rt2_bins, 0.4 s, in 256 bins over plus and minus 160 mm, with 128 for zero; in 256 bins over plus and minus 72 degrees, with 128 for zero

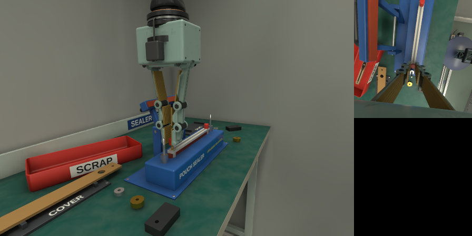R 650 57 114, 0 0 -100, -100 0 0, 15. Camera 404 424 257, 52 -82 -23, -85 -53 -3

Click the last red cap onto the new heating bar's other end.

0 128 128 119 128 128 128 255
